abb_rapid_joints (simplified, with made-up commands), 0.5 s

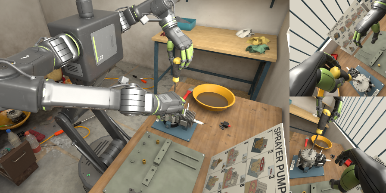R joints 117 61 -127 105 -34 30 133, 479 -172 1043, 3 35 -94, 54 78 31, 46, tips 15 16 124, 23 77 125, 6 77 125, -10 40 66, -22 39 59. L joints 120 27 -97 114 81 -71 70, 436 2 1141, 1 1 -100, -93 36 -1, 24, tips 16 -29 124, 21 -69 125, 3 -68 126, -13 -61 121, -28 -64 109. Torso joints 447. Base. Camera 627 -635 1476, -37 71 -60, 89 45 -2
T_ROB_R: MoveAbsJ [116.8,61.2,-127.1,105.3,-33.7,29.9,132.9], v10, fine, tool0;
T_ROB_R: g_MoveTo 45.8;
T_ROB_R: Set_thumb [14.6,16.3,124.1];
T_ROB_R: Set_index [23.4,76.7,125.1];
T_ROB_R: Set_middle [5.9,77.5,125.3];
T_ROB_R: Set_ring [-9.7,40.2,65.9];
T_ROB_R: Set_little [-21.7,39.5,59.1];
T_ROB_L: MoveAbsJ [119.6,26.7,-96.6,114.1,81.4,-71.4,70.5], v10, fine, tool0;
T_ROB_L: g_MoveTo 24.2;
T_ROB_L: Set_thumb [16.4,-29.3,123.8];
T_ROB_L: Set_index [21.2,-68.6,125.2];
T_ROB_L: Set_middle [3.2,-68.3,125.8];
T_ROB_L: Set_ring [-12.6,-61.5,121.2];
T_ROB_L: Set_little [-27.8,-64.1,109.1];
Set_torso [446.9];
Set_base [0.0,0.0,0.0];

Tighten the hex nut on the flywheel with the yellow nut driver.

T_ROB_R: MoveAbsJ [116.9,61.3,-127.1,105.3,-33.7,30.0,132.9], v10, fine, tool0;
T_ROB_R: g_MoveTo 46.1;
T_ROB_R: Set_index [24.1,76.7,125.8];
T_ROB_R: Set_ring [-9.8,40.5,65.3];
T_ROB_R: Set_little [-21.6,39.5,59.2];
T_ROB_L: MoveAbsJ [101.6,32.6,-80.4,101.9,105.1,-65.8,-3.9], v150, fine, tool0;
T_ROB_L: g_MoveTo 9.3;
T_ROB_L: Set_thumb [19.8,-67.5,105.0];
T_ROB_L: Set_index [20.0,-45.7,116.8];
T_ROB_L: Set_middle [4.6,-52.8,119.4];
T_ROB_L: Set_ring [-12.6,-61.4,121.3];
